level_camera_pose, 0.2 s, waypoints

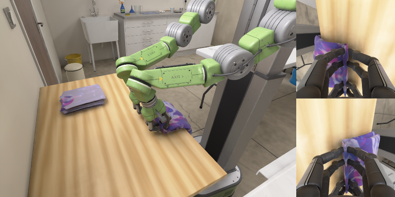R 4 487 611, 32 93 16, 83 -36 42, 3, tips 19 -10 144, 18 9 145, -18 9 145, -18 -9 144. L 60 487 504, 32 93 16, -83 36 -42, 2, tips 18 11 144, 18 -7 144, -18 -9 145, -18 9 144. Base. Camera 518, 1 57 82, 100 -1 0
R501622403532593516583464542003t500500500i500500500m500500500r500500500 L515622376532593516417536458002t500500500i500500500m500500500r500500500 B500500500

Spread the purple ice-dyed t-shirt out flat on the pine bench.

R501622403532593517583464542000t500521488i500468479m500467479r500531480 L515622376533593516417536458000t500477487i500531480m500533479r500469480
